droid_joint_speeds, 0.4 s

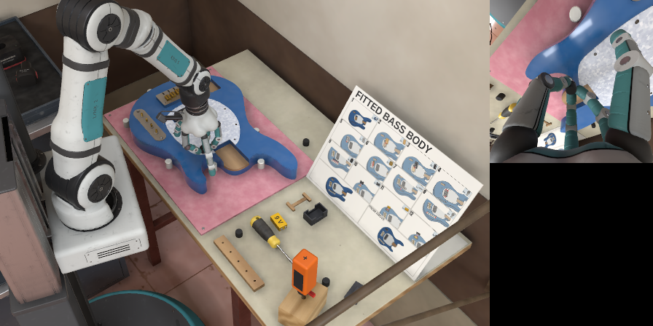R joints -33 13 133 -1 31 19, 383 211 90, 4 1 -100, 96 27 4, 13, tips 0 -15 146, 89 -29 145, 9 11 147, -8 11 147, -89 -29 145. Torso joints 665. Base. Camera 119 -972 1354, 21 64 -74, 94 -33 -2

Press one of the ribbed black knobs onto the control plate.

[-0.64, 0.00, -0.08, -0.06, 0.05, 0.69, 1.00, 0.000, 0.000, 0.000, 0.000, 0.000, 0.000, 0.000, 0.000, 0.000, 0.000, 0.000, 0.000, 0.000, 0.000, 0.000, 0.000, 0.000, 0.000, 0.000]
